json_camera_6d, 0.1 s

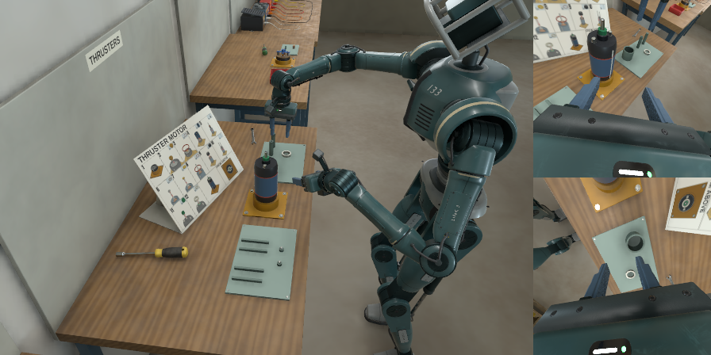R 50 -168 1528, -1 80 60, -96 -17 20, 47. L 130 0 1290, -37 -8 92, 90 -25 35, 75. Base. Camera 990, 0 -80 -60
{"right": {"position": [0.050, -0.168, 1.528], "rotation": [-0.263, 0.576, -0.774, -0.965, -0.167, 0.204], "gripper": 0.047}, "left": {"position": [0.130, 0.000, 1.290], "rotation": [-0.205, -0.965, -0.162, 0.905, -0.250, 0.345], "gripper": 0.075}, "base": [0.000, 0.000, 0.000]}

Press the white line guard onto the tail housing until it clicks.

{"right": {"position": [0.060, -0.168, 1.581], "rotation": [-0.322, 0.565, -0.759, -0.947, -0.202, 0.250], "gripper": 0.052}, "left": {"position": [0.130, 0.000, 1.289], "rotation": [-0.205, -0.965, -0.161, 0.904, -0.250, 0.346], "gripper": 0.075}, "base": [0.000, 0.000, 0.000]}
